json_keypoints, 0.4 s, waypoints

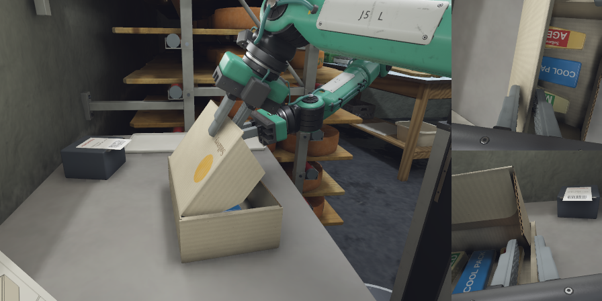R 476 -145 124, 98 4 -18, 4 -100 3, 20. L 533 6 183, 44 -23 -87, -89 0 -45, 18. Base. Camera 656 484 337, -25 -90 -36, -97 26 1
{"right": {"points": [358.2, -149.5, 145.5, 475.4, -125.1, 123.5, 477.1, -165.2, 124.9]}, "left": {"points": [480.3, 34.4, 287.3, 515.7, 6.2, 174.5, 549.6, 6.2, 191.5]}, "base": [0.0, 0.0, 0.000]}

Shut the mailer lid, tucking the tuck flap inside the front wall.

{"right": {"points": [323.0, -200.8, 154.0, 439.9, -178.6, 128.5, 442.7, -217.1, 140.0]}, "left": {"points": [446.8, 40.4, 254.6, 503.9, 10.5, 151.8, 532.4, 9.8, 174.3]}, "base": [-0.2, -0.1, 0.000]}
